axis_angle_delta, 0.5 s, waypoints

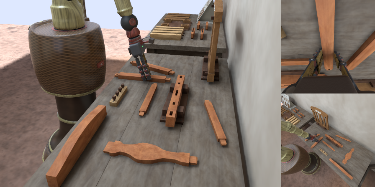R 456 35 29, 31 4 -95, -15 99 -1, 39. Base. Camera 894 -1063 553, -35 81 -47, 92 39 -2

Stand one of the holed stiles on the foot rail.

position: 0.0 0.0 1.1; gripper: 0.1
